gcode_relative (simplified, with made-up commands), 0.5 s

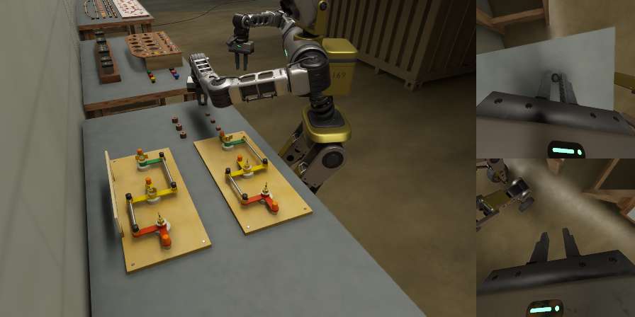R 280 -321 962, 0 0 -100, 91 -41 0, 28. L 451 -122 876, 1 -26 -97, -100 1 -1, 16. Base. Camera 270 1192 1496, 2 -82 -58, -100 -1 -1

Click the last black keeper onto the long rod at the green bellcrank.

T2 G91 G1 X-0.7 Y1.9 Z14.9 A0.0 B0.0 C0.0 S6.9
